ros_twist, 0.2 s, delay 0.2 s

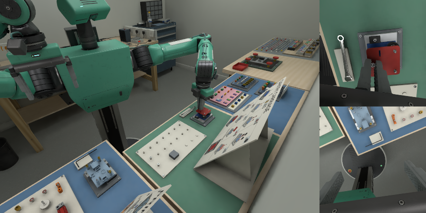R 363 -177 341, 0 0 -100, 0 -100 0, 110. L 412 398 68, 0 0 -100, 100 -6 0, 7. Camera 891 -115 556, -71 40 -58, 52 85 -5

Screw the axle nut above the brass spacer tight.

right_twist: {linear: {x: 0.000, y: 0.000, z: 0.000}, angular: {x: 0.00, y: 0.00, z: 0.00}}
right_gripper: {position: 0.110}
left_twist: {linear: {x: -0.001, y: -0.001, z: 0.000}, angular: {x: 0.00, y: 0.00, z: -2.21}}
left_gripper: {position: 0.000}
